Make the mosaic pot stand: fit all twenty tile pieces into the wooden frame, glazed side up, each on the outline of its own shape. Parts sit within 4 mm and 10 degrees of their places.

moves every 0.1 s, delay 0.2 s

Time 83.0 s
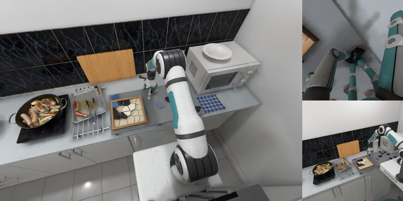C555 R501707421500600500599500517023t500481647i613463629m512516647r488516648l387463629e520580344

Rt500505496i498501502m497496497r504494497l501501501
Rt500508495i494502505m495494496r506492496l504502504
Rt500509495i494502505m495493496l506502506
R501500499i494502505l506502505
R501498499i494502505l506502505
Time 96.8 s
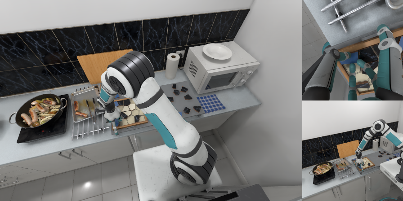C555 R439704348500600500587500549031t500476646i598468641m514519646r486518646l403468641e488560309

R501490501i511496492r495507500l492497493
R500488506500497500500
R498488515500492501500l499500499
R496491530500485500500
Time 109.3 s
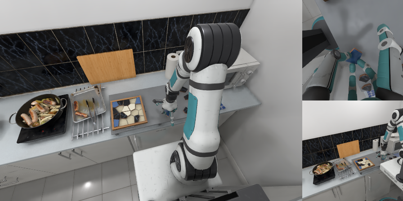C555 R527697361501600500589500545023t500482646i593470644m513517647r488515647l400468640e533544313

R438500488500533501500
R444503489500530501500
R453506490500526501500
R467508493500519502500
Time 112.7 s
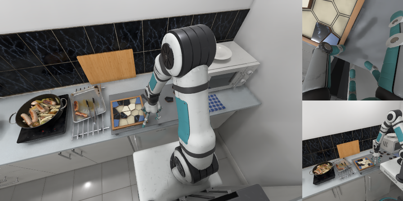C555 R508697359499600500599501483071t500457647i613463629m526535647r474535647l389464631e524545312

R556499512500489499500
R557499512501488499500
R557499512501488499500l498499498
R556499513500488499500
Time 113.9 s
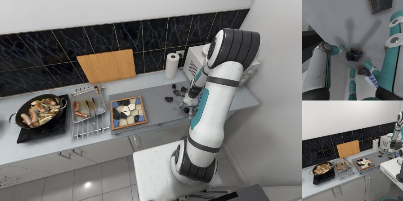C555 R569701373499600500596501528071t500457647i613463629m526535647r474535647l388464630e554552321

R500499499
hold
hold
hold
R499500499
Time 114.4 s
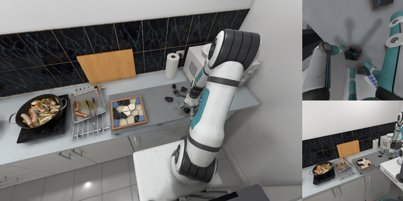C555 R570702373500600500596500528071t500457647i613463629m526535647r474535647l387463629e554552322

hold
hold
hold
R500504499t500504500m497496500r503497500
R500510499500501500500t500508500m495493500r505494500
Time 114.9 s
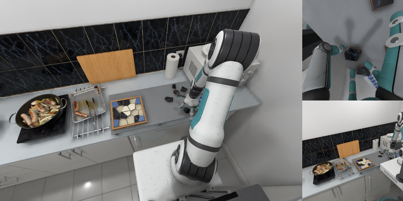C555 R570702373500600500596500528071t500457647i613463629m526535647r474535647l387463629e554552322

R500512500t500510500m493491500r506492500
R500511500500501500500t500511500m493491500r507491500
R500508499t500511500m493491500r507491500
R500504499t500511499m496494499r507490499
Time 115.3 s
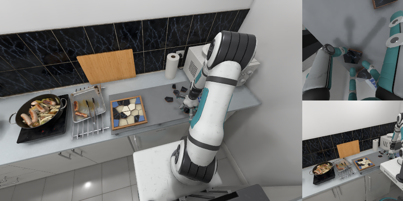C555 R569707373500600500596500527050t500467647i613463629m519526647r480527647l387463629e555555325

Rt500506499m496494499r503495499
Rt500501499m498497499r501498499
Rt500504498i499501501m497496498r502496498l502501502
Rt500507497i497501503m496494497r504494497l506502505
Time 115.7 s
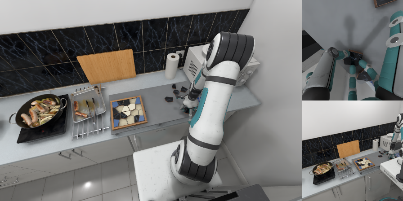C555 R569708373500600500596500527036t500474647i612463629m515520647r484521647l387463629e555556326

Rt500508497i494502505r505494497l506502505
Ri494502505l506502505
Ri494502505l506502505
R500498498i494502505l506502505
R500494498i494502504l506502504
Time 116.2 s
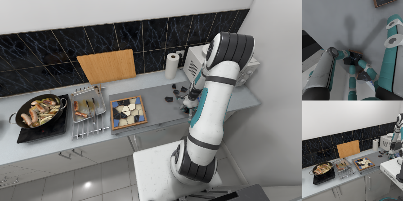C555 R569708373500600500596500527035t500475647i607465634m515520647r484521647l394466635e555556326

R500488499i494502504l506502504
R499483499i494502504l507502504
R492482499500498500500i493502504l507502504
R482483500500496500500i493502504l507502504
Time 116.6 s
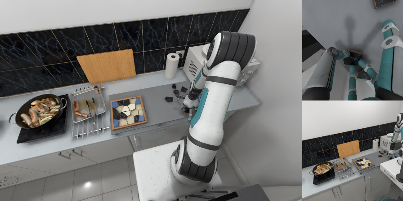C555 R569704373500600500596500527035t500475647i600468639m515520647r484521647l401468640e554553323

R466486502500492500500i494502503l506502503
R451490503500489500500i495502503
R442493503500487500500
R440495503500486501500
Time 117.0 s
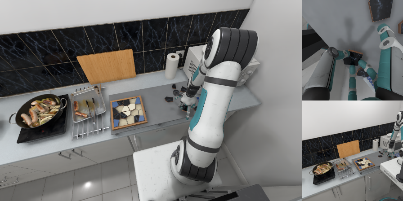C555 R559698374500600500594500535035t500475647i592470643m515520647r484521647l409470644e546549320

R440497503500485501500
R440498503500486501500
R440498503500486501500
R441498503500486501500
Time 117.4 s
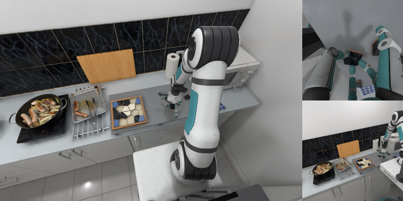C555 R533696376500600500584500554035t500475647i590471645m515520647r484521647l410471645e534549320

R441499503500486501500
R440499503500486501500
R440500504500486501500
R442501504500486501500
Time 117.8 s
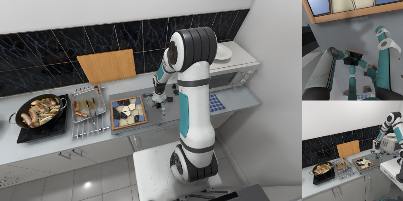C555 R507696377500600500571500570035t500475647i589471645m515520647r484521647l410471645e522551320

R447504504500487501500
R455506503500489501500
R469508501500493501500
R482507500500496501500
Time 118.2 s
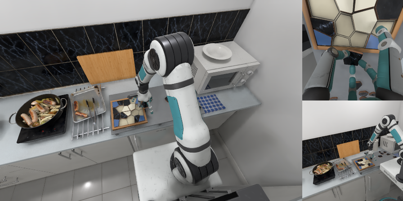C555 R486697379501600500558500582035t500475647i589471645m515520647r484521647l410471645e513555322

R493504500
R499500500
hold
hold
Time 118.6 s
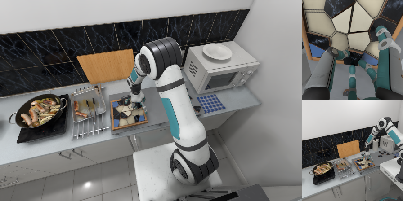C555 R476700380500600499552500586035t500475647i589471645m515520647r484521647l410471645e508559323

hold
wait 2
R503499500
hold
R502499499
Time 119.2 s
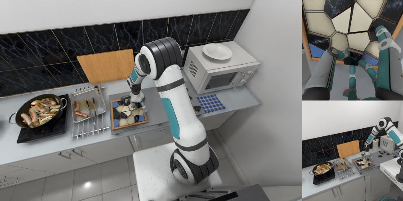C555 R476700380500600499552501586035t500475647i589471645m515520647r484521647l410471645e508559323

hold
hold
R501500500
R501502500501501500500
R501504500
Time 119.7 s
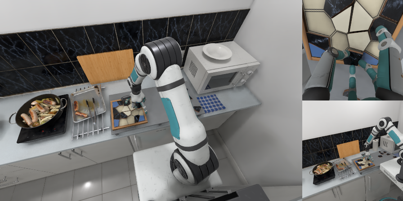C555 R476700380500600499552501586035t500475647i589471645m515520647r484521647l410471645e508559324

R501505499500501500500
R501504500
R501504499
R502504499
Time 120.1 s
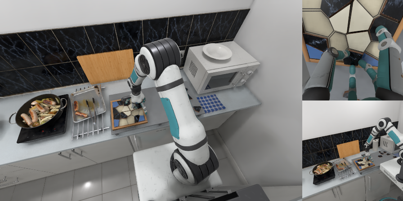C555 R476703380500600500553500585035t500475647i589471645m515520647r484521647l410471645e507560325

hold
hold
hold
R501498499t500507496m497495497r504495497
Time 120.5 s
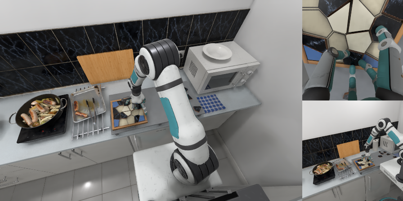C555 R476704380500600500553500585035t500475647i589471645m515520647r484521647l410471645e507561325

Rt500497499i508497496m502503499r499503499l493498496
R501497499t500482500i518494489m511515500r490514500l487496492
R501496499t500475501i517494488m515521501r486520501l480493486
R501493499t500479500i515495488r488517500l484495489
R502490500500499500500m507510500l489496492
R506488501500495500500
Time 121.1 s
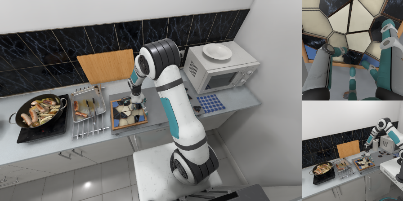C555 R476703380500600500553500585073t500455647i606466635m526535647r474536647l394466635e507560324

R512488503500490500500t500499500
R522490506500481500500l499500499
R530494509500472500500
R535496511500468500500
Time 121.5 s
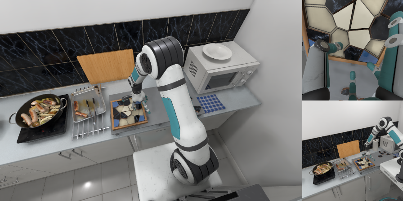C555 R479698381500600500543500590087t500448646i612463629m530541647r470542646l389464630e511557323

R536497511500466500500
R536497511500466500500
R536498511500466500500
R537499511500465500500
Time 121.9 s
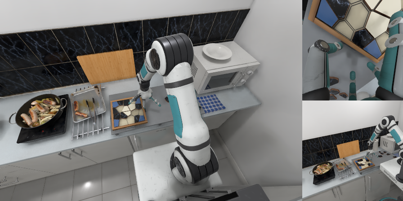C555 R493697386500600500496500600087t500448646i612463629m530542647r470542646l389464631e518556325

R537499511501465500500
R537499511501466500500
R536499511500466499500
R536500511500466499500
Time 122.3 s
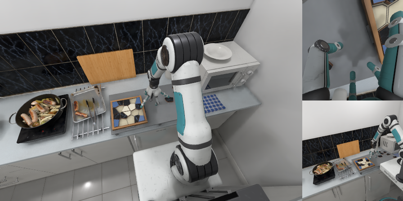C555 R509697391499600500448499585087t500448646i612463629m530542647r470542646l389464631e525556327

R536500511500465500500
R536502511501465500500
R536504511501466500500
R533506509500470499500
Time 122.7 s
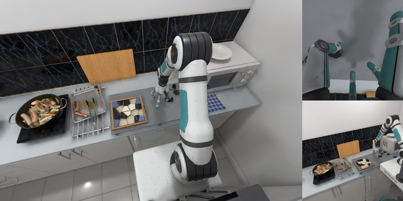C555 R524697396499600500412499548087t500448646i612463629m530542647r470542646l389464631e533558330

R528506508500474499500
R519507505501481500500
R512506503501488500500
R506503501
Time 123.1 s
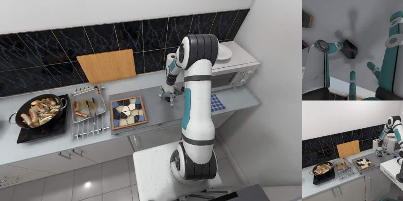C555 R537700400500600500400500508087t500448646i612463629m530542647r470542646l389464631e538561333

hold
R500500499500500500500
hold
hold
hold
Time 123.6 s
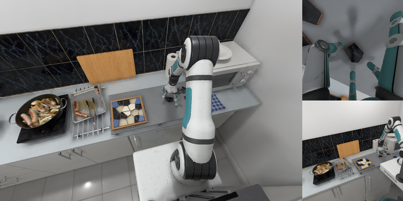C555 R539702401499600500400499500087t500448646i612463629m530542647r470542646l389464631e539562334

hold
R500499498
hold
R500499499
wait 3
R500504499t500503500m498497500r502497500
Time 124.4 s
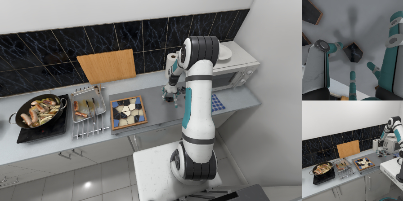C555 R538702401499600500400499500087t500448646i612463629m530542647r470542646l389464631e538562334

R499510498t500507500m496494500r504494500
R499513498t500510500m494492500r505492500
R500511499t500511500m493491500r506491500
R500507499t500511500m493491500r507491500
R500504499t500510500m493490500r507491500
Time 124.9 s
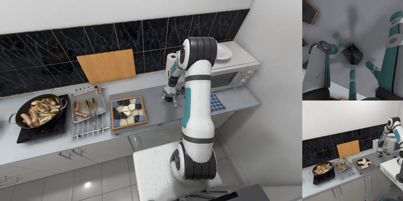C555 R538706400500600500400500500072t500457646i612463629m526535647r474536646l389464631e538564336

Rt500501500m499498499r501499500
Rt500505499i498501502m497496498r502497499l500500499
Rt500508497i495502505m495493497r504494498l503501503
R501500500i494502505l506502505
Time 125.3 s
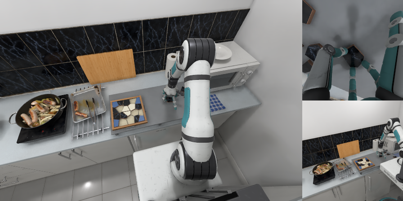C555 R538708401500600500400500501053t500465646i612463629m520528647r479528646l389464631e538565337

Rt500507498i494502505l506502505
Ri494502505l506502504
Ri494502505l505502504
R501497499i494502504l505501503
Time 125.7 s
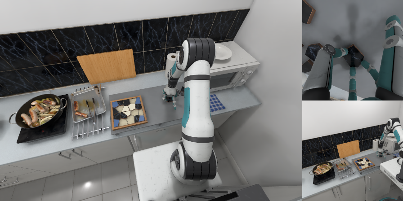C555 R538708401499600500400499501051t500467646i606466635m520527646r480527646l396466637e538565337

R501494499i494502504l505501503
R501488499i495502503l503501502
R500483498500501500500i494502504l504501502
R494481495500503500500
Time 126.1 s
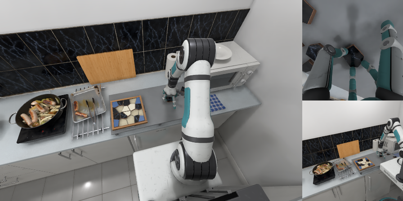C555 R538706400500600500400500501050t500467646i599468640m520527646r480527646l402468641e538564335

R486482490500507500500
R473486482500513500500i499500500l503501502
R462490474500519500500
R455493469500522500500
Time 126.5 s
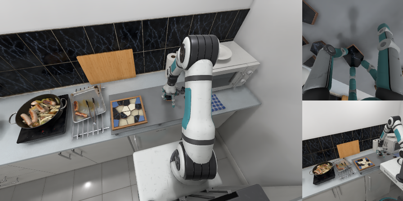C555 R534699398500600500400500508050t500467646i594470644m520526646r480527646l406469643e535558330

R453495467499523500500i498501501l500501500
R453497468499523500500
R454498468500523501500i497501501
R454498468500523501500
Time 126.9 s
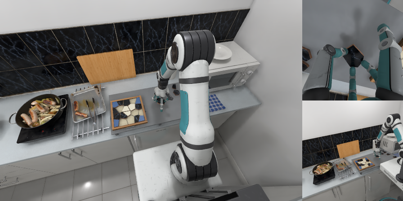C555 R514697385500600500408500540050t500467646i593470644m520526646r480527646l408470644e525553323

R454498468500524501500i498500501l501500500
R454499468499524501500
R454499468499523501500
R454500469500523501500l503501501
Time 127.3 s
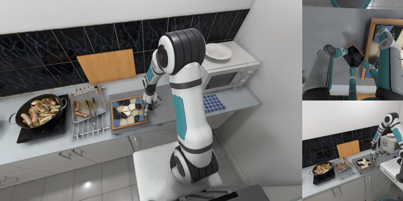C555 R494696372500600500428500569050t500467646i590471645m520526646r480527646l408471644e516550317

R455501470500523501500
R459504472499521501500
R465506475499518501500
R475507482500513500500
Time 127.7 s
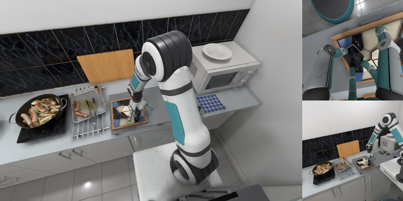C555 R474697359500600500455500589050t500467646i589471645m520526646r480527646l411471645e506550311

R485507489500508500500
R494504495
hold
R502499500500500501500
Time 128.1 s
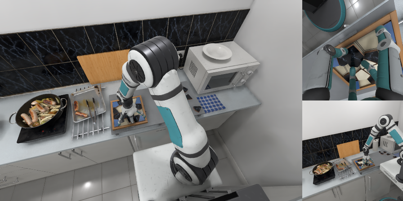C555 R464700353501600500471500596050t500467646i589471645m520526646r480527646l411471645e501552310

hold
hold
R501501500
R502503501500501500500
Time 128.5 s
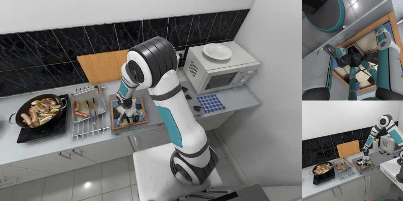C555 R464700353500600500471500596050t500467646i589471645m520526646r480527646l411471645e501552310

R502504501
R502505500
R501505499
R501504499
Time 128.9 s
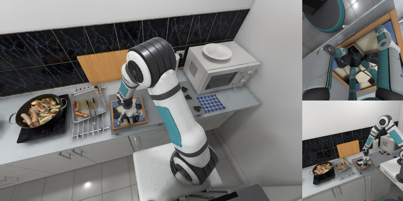C555 R464702353500600500472500596050t500467646i589471645m520526646r480527646l411471645e501554312

R501502499
hold
hold
hold
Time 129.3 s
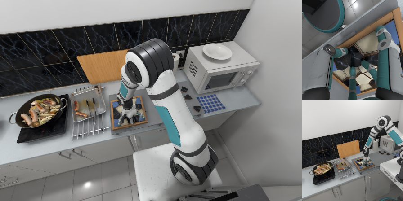C555 R464704353500600500472500596050t500467646i589471645m520526646r480527646l411471645e500554313

hold
Rl499500500
R501498499t500504498i507498496m497497498r502497498l493497496
R501497499t500499500i513496492m500501500r499501500l484495491
R502496499t500496500i521493485m502503500r498503500l483494489
R502493499i517495488m502504500l487496491
R503490500i511497491l490497492
R507488505500497500500
